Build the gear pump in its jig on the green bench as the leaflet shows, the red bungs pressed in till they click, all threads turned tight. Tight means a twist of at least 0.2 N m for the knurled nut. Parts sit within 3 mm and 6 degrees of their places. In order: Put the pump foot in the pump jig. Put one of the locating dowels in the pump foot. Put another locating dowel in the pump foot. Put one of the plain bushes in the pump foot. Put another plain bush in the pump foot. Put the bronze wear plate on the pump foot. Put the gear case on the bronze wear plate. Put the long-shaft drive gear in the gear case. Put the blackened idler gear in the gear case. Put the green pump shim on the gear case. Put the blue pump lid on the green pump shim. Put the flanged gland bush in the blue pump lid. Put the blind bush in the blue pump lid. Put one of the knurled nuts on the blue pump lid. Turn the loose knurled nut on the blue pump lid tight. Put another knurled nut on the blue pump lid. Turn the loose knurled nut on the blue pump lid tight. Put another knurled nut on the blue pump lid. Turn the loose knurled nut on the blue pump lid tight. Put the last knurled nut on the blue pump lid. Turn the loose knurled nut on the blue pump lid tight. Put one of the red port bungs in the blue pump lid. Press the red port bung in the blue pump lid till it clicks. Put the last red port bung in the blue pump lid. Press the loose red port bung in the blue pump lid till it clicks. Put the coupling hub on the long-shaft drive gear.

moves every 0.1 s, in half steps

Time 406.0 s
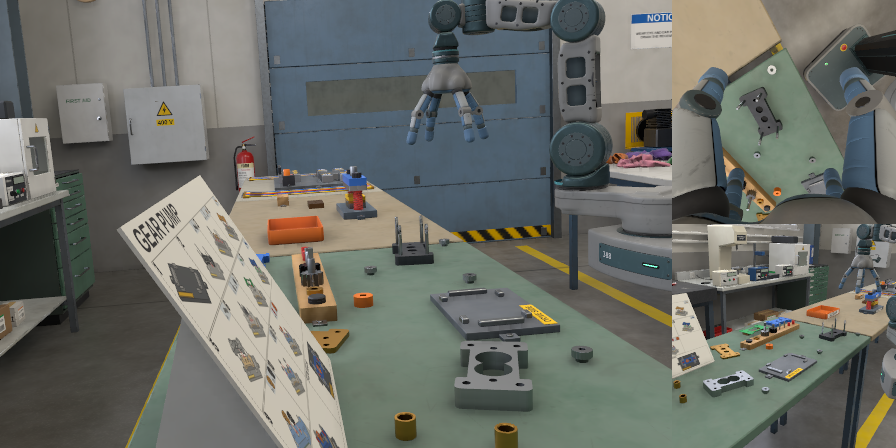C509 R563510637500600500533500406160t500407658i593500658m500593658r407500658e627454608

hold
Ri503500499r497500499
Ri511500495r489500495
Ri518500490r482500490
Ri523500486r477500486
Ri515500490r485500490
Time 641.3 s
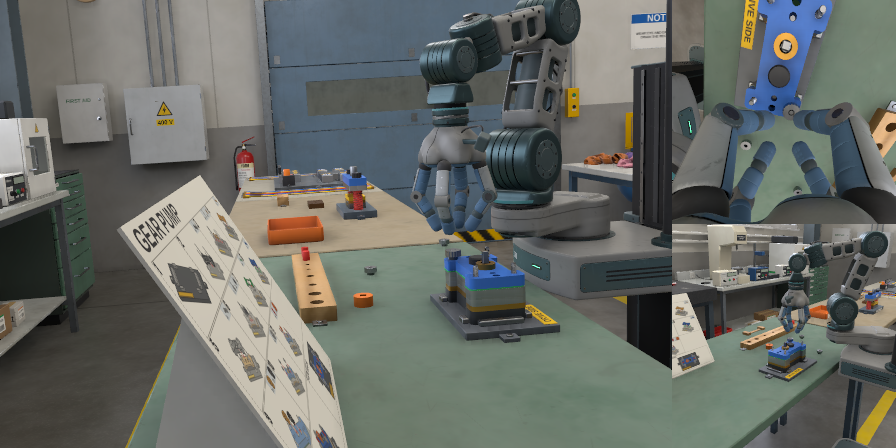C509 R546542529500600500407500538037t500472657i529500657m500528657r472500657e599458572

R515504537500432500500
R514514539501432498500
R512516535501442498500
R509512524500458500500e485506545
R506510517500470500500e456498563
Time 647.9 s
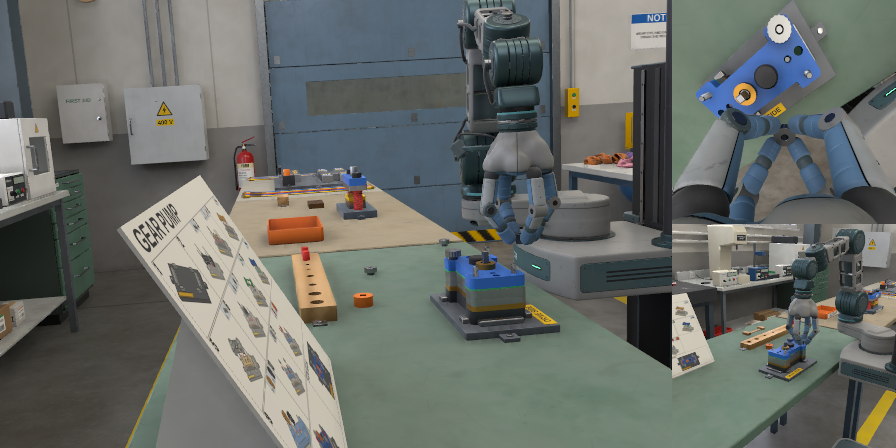C509 R568545508502600500596498529019t500481657i520500657m500519657r482500657e573457576

R469492433499434502500
R472500437500438500500
R479512453500454500500
R487520471497470501500
R494516490497486501500
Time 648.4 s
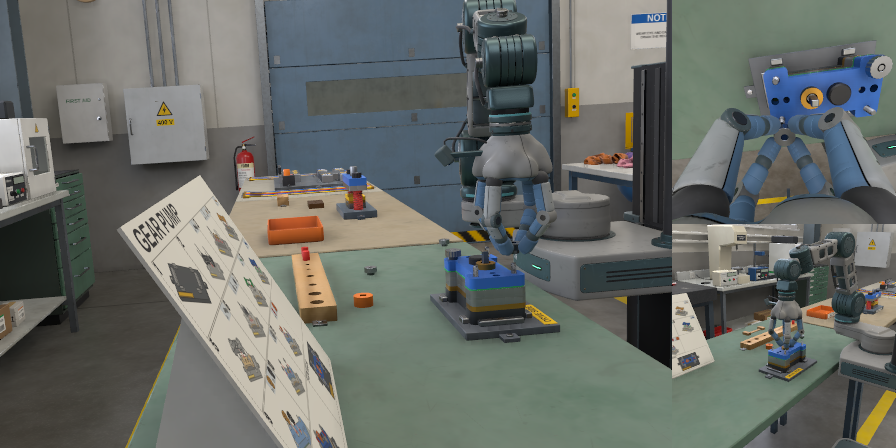C509 R561546494501600501572498569019t500481657i520500657m500519657r482500657e570460562

hold
R500500500
hold
hold
R502502501499500502500
R503506502501500503500
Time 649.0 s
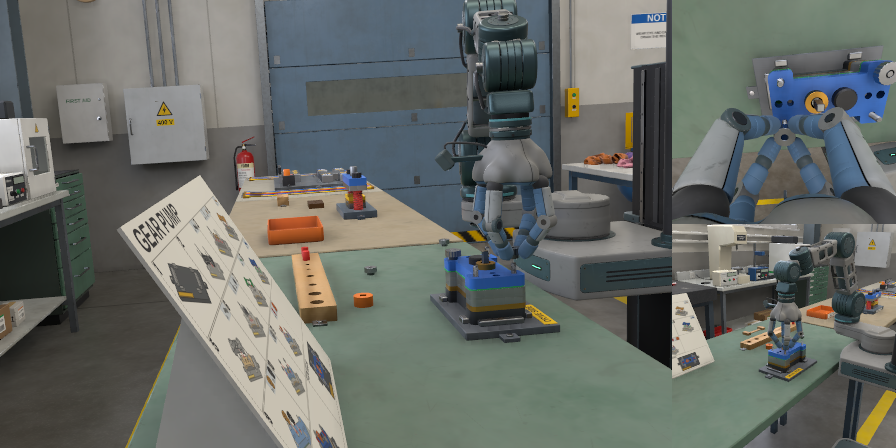C509 R561547494500600501571499570019t500481657i520500657m500519657r482500657e570460562

R502510501
R501512498
R500510500
R500510500
R500510500
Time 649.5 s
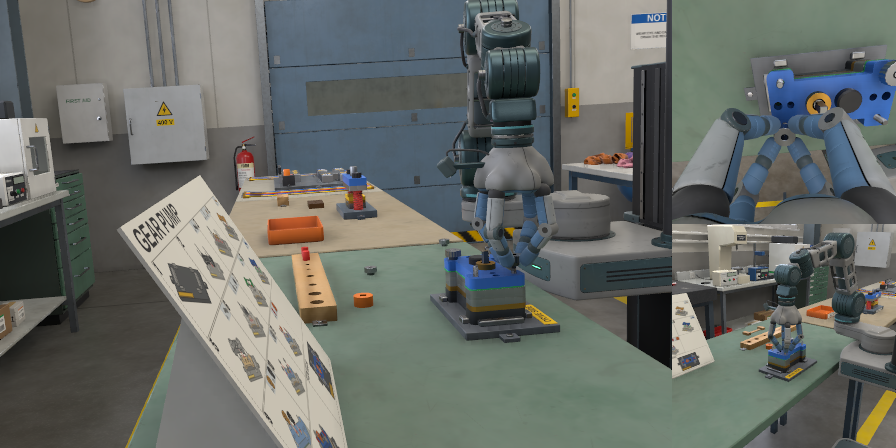C509 R561550494500600501571499570019t500481657i520500657m500519657r482500657e570461560

R500510500t500511495r516500492
R500510500
R500508500
R500504500
hold
hold
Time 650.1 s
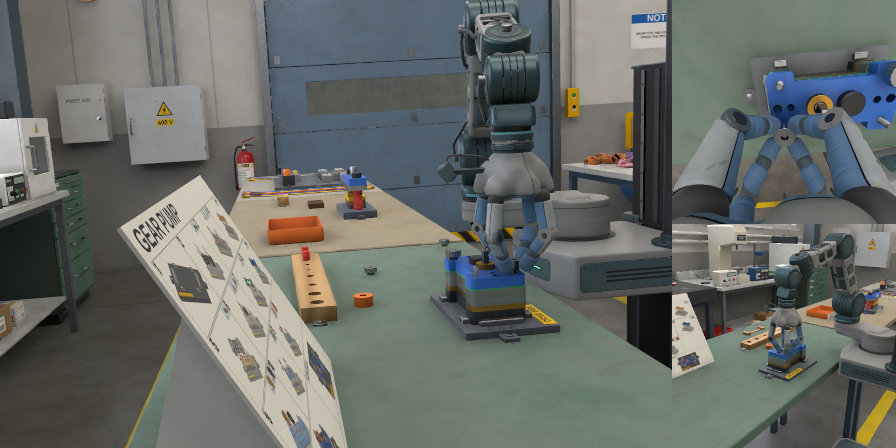C509 R561552494500600501571499570019t500481657i520500657m500519657r482500657e570461560

R500502500498546499500
R497500501497594501500t500510495i484499492m500483491r514499493
R497500501498614499500i485499492m500484492
R498500499500614500500
R498500499500614500500
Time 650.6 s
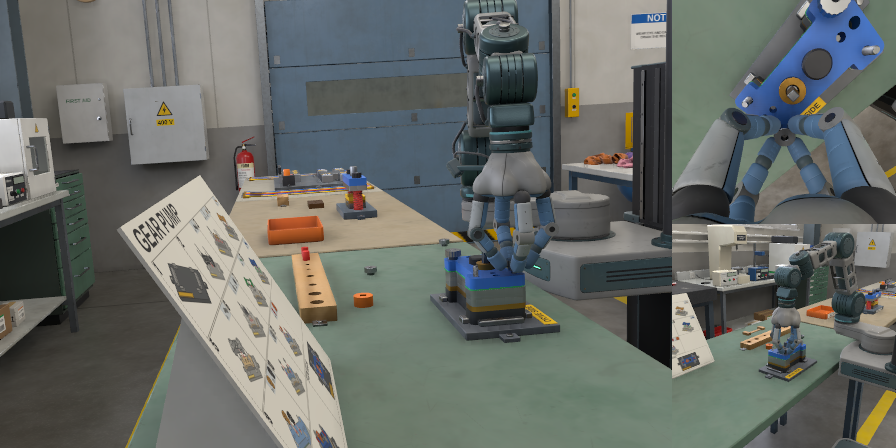C509 R561552494500600500600500504019t500481657i520500657m500520657r481500657e570460561

R500500500500614500500t500509496m500484492r513499494e499506502
R500500500500614500500
R500500500500614500500
R500500500500616500500
R500500500500614500500i486499493m500485492
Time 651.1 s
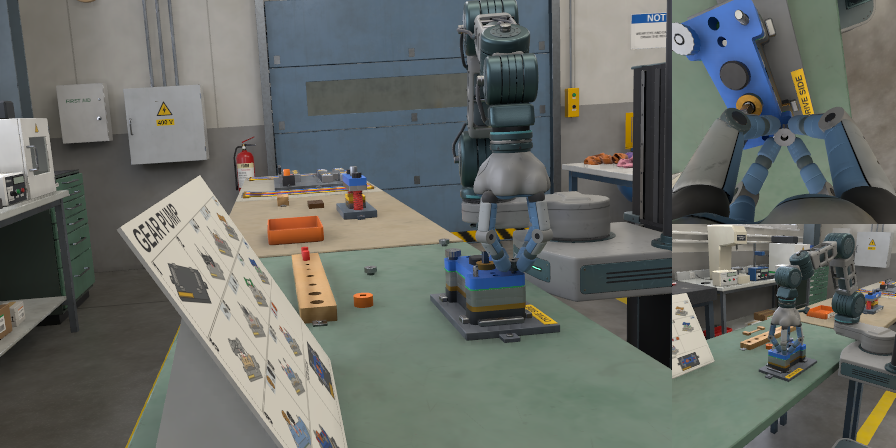C509 R561552494500600500544500410020t500481657i520500657m500519657r481500657e570461561

R498500499501614498500
R499500497501614498500
R501500498500614500500
R501500498500614500500
R499500497498614499500
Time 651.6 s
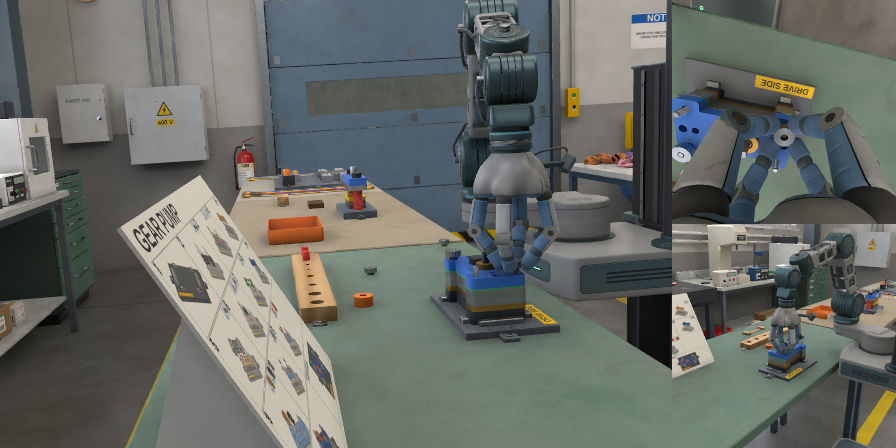C509 R561552494500600500445501417020t500481657i520500657m500519657r481500657e570461560

R499500497498614499500
R499500497500614500500
R499500497500614500500
R499500497500616500500
R499500497500616500500
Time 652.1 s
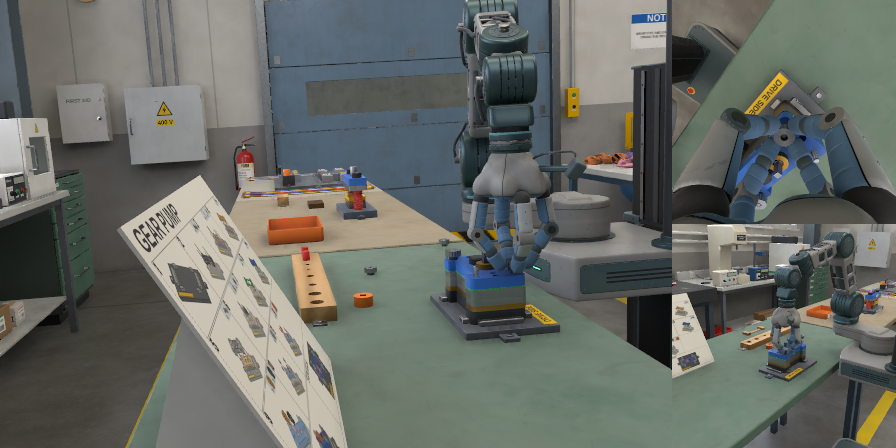C509 R561552494501600500400501496020t500481657i520500656m500519657r481500657e570460560

R499500497500614500500
R499500497499614502500i487499494m499485493r514499493e499510506
R499500497499614502500
R498500499499614502500
R497500498500614500500
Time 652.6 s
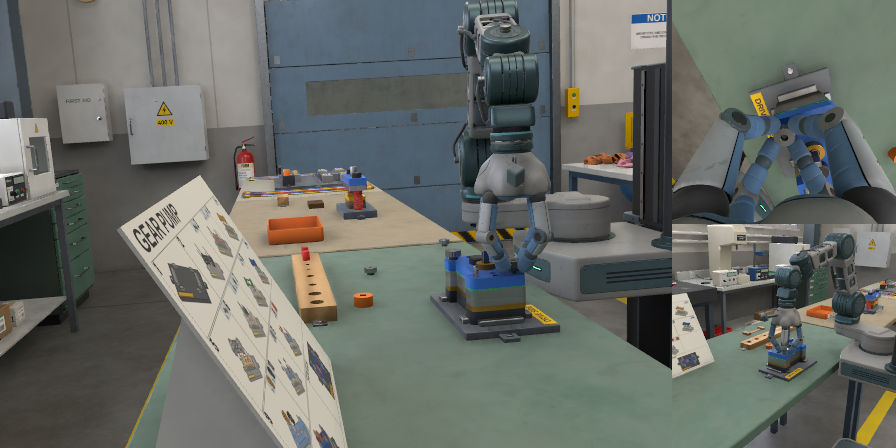C509 R561552494500600500455500589020t500481657i520500657m500520657r481500657e570461561

R498500499500608500500t500507497i490499495m499489495r511499495
R498500499500568500500t500502499i497500498m500496498r504500498
R498500499500526500500t500499500i501500500m500501500r499500500
Rt500497500i503500500m500503500r497500500
Rt500495500i505500500m500505500r495500500
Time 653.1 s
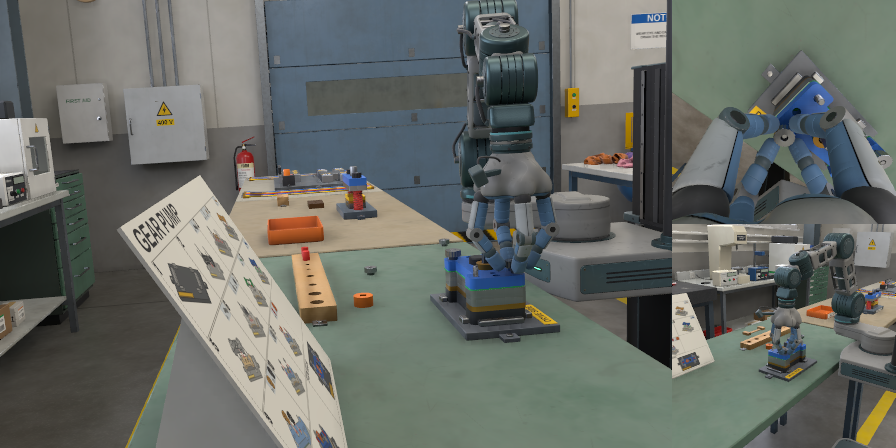C509 R561552494500600500495500600024t500479657i522500657m500522658r479500658e570461561

Rt500493500i506500500m500506500r493500500
Rt500495500i504500501m500504500
Rr497500500
R500500500500492500500
R500496500500450500500
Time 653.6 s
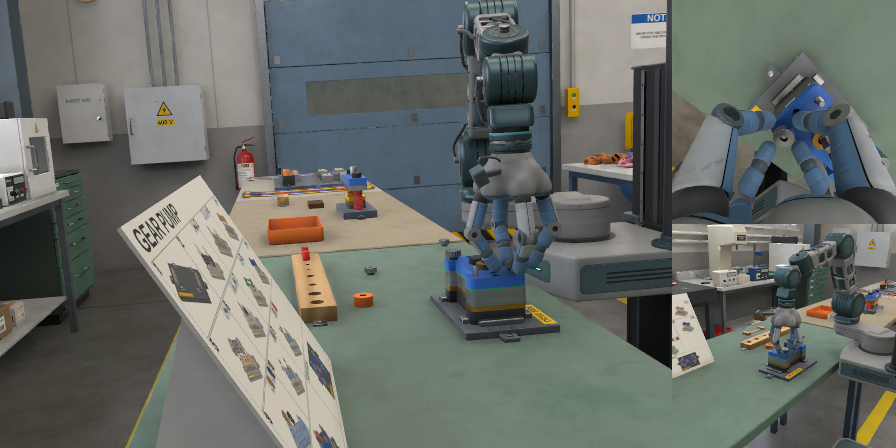C509 R561552494500600500493500600035t500473657i527500658m500527658r473500658e570461561

R500490500500406500500
R500492500498384499500
R500496500498378499500
R500500500500378500500
R500500500500378500500
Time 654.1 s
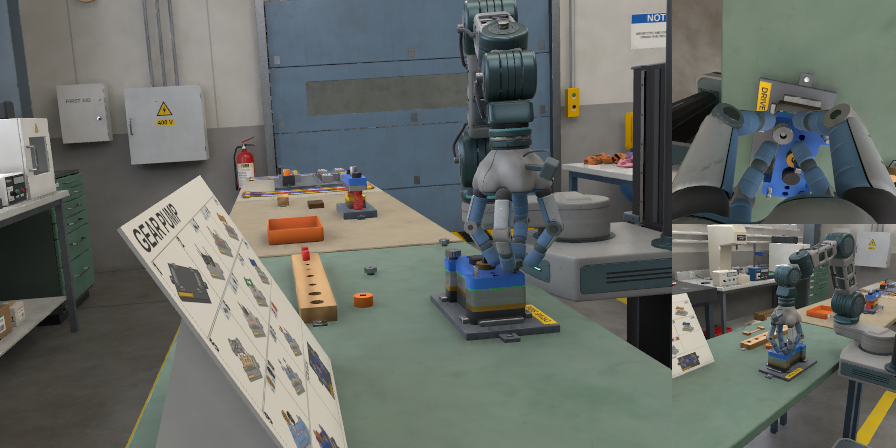C509 R561551494500600500408500538035t500473657i527500658m500527658r473500658e570460561

R500500500500378500500
R499500502500378500500
R500500500500378500500
R500500500500378500500
R500500500500378500500
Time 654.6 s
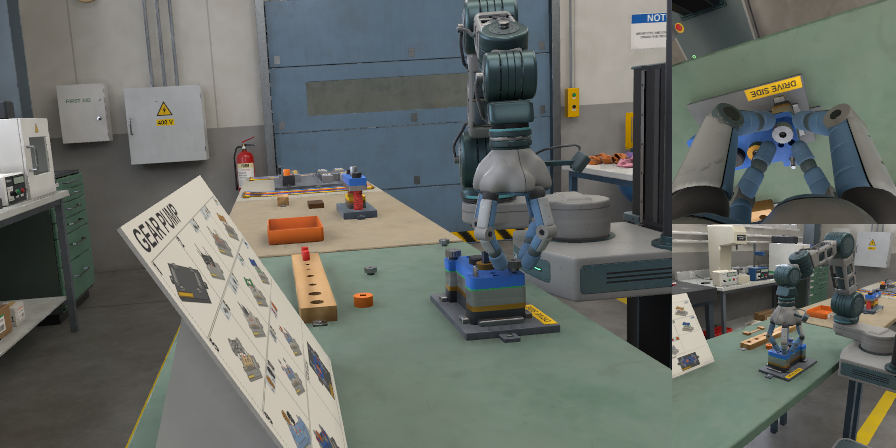C509 R561551494500600500418500442035t500473657i527500658m500527658r473500658e570460561

R502500501500380500500
R500500500500380500500e500506504
R500500500500378500500
R499500502500378500500
R500500500500378500500
